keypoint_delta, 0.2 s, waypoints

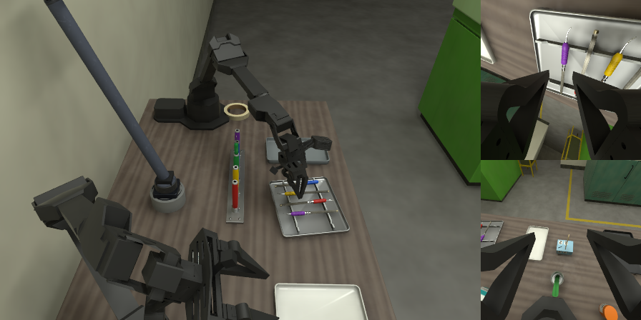R 34 458 254, 85 53 5, 12 -9 -99, 66. L 164 693 691, 28 91 -29, -12 34 93, 30. Camera 780, 0 64 77, 100 0 0

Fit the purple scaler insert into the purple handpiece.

R500500500 L504518493502501501500501500
